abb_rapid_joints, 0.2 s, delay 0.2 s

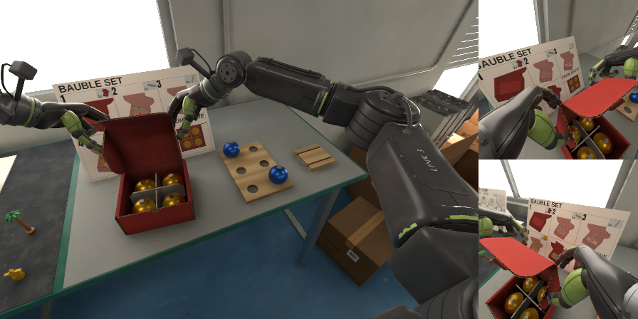R joints 90 36 -82 78 96 -52 44, 613 -73 204, -15 57 -81, 98 16 -7, 55, tips 13 12 124, 23 81 125, 6 82 125, -10 40 66, -21 39 60. L joints 78 24 -51 56 90 -75 15, 633 89 204, -29 -52 -81, -92 39 8, 56, tips 13 -11 124, 24 -82 125, 7 -82 125, -10 -40 66, -22 -39 60. Torso joints 341. Base. Camera 101 -33 535, 68 -29 -67, -40 -92 0
T_ROB_R: MoveAbsJ [90.5,36.3,-82.3,78.0,95.9,-51.7,44.0], vmax, fine, tool0;
T_ROB_R: g_MoveTo 55.3;
T_ROB_R: Set_thumb [13.3,11.5,124.4];
T_ROB_R: Set_index [23.5,81.5,125.5];
T_ROB_R: Set_middle [6.1,82.1,125.3];
T_ROB_R: Set_ring [-9.7,40.1,65.7];
T_ROB_R: Set_little [-21.0,39.4,59.9];
T_ROB_L: MoveAbsJ [78.2,24.0,-51.1,56.4,89.6,-74.5,15.2], vmax, fine, tool0;
T_ROB_L: g_MoveTo 55.8;
T_ROB_L: Set_thumb [13.5,-11.3,123.9];
T_ROB_L: Set_index [23.6,-82.1,125.4];
T_ROB_L: Set_middle [6.5,-82.1,125.4];
T_ROB_L: Set_ring [-9.8,-40.0,66.1];
T_ROB_L: Set_little [-21.5,-39.0,59.8];
Set_torso [341.3];
Set_base [0.0,0.0,0.0];

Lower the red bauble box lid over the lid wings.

T_ROB_R: MoveAbsJ [93.0,40.4,-89.3,95.4,76.1,-43.4,61.6], vmax, fine, tool0;
T_ROB_R: g_MoveTo 54.8;
T_ROB_R: Set_thumb [15.6,11.5,124.4];
T_ROB_R: Set_middle [5.8,81.6,125.6];
T_ROB_R: Set_ring [-9.8,40.0,65.6];
T_ROB_R: Set_little [-21.7,39.5,59.4];
T_ROB_L: MoveAbsJ [70.7,34.5,-53.0,82.0,83.3,-62.5,23.3], vmax, fine, tool0;
T_ROB_L: g_MoveTo 55.1;
T_ROB_L: Set_thumb [15.7,-11.5,125.0];
T_ROB_L: Set_middle [6.6,-82.0,125.3];
T_ROB_L: Set_ring [-10.1,-40.1,65.3];
T_ROB_L: Set_little [-21.4,-39.1,60.0];
Set_torso [339.2];
